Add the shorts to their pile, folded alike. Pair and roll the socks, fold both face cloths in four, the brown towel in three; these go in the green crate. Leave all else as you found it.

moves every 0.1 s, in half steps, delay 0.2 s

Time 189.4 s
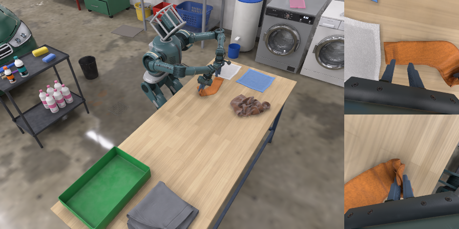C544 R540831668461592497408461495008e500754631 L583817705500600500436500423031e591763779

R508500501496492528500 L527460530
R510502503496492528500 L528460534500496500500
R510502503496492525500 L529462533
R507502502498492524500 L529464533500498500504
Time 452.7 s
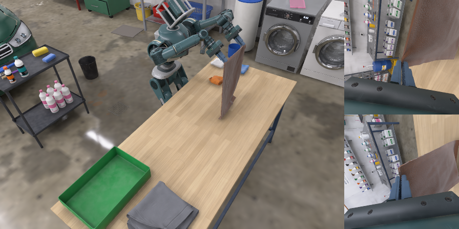C544 R572718597563562453450579536003e469706600 L610718646564561453451579536005e596706740

R472510519505500506500 L471510522505500506500
R470512523505500506500 L470512523505500506500
R470514523506502508500e484492502 L470514523506500508500
R473516520506502508500 L474516522506498508500
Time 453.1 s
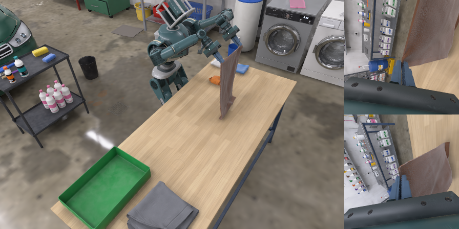C544 R568721600561565455447576539003e466707600 L605720649560566455447576539005e596705742

R474522519506500508500 L476520521506498508500
R475524516507500510500 L476524518507500510500
R476528518507500510500 L476528518507500510500
R476532518507500510500 L476530518507500510500
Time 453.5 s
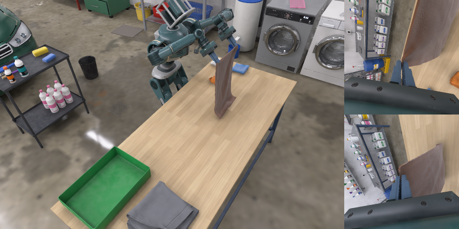C544 R561725605557570458444571542003e463706600 L599724654557571458443571542005e597705743

R476534518507500510500 L476534518507500510500
R475536516506500511500 L476536518509500508500
R478536517506500511500 L478536517507500510500
R478536517507500510500 L478536517507500510500
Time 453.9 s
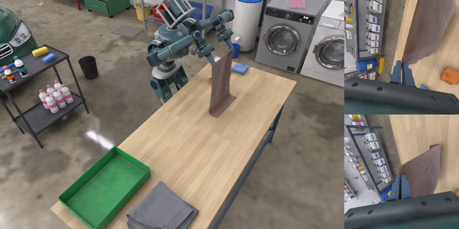C544 R556731609552576462439565546003e461708599 L593730658551577461438564545005e598707744

R476538518508500511500 L477536520507500510500
R475536516507500510500 L476536518507500510500e504506505
R476534518507500510500 L476534518507500510500
R476534518507500510500 L476532518507500510500
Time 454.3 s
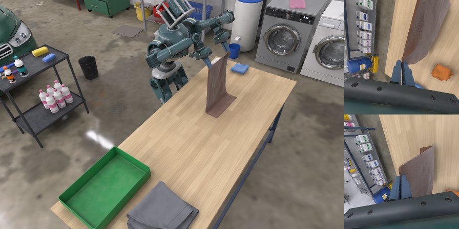C544 R551739613546582466434558549003e460710598 L588738662546582466434557549005e599710744

R478532517507500510500 L476532518507500510500
R478532517508500511500 L478532517507500510500
R478530517508500511500 L478530517507500510500
R478530514507500510500e494504499 L479530518509500508500
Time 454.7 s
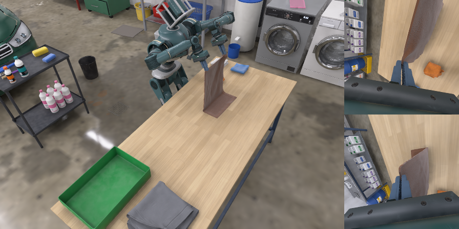C544 R546746617541586470431551551003e458712597 L583745665540587470430550551005e600712745

R478530514506500508500e493502500 L479530518509500508500
R479528516506500508500 L479528516507500510500
R479528516507500510500 L481526514506500508500
R479526516507500510500 L481526514506500508500
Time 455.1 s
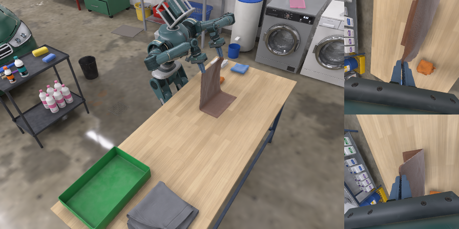C544 R541753620534590475427543554003e457713597 L578752669534591475427542554005e601715744

R481526514504500509500 L481526514506500508500
R482524513503500508500 L482524513505500506500
R482522513505500506500 L484522515505500506500
R481522512506500508500 L482522513505500506500
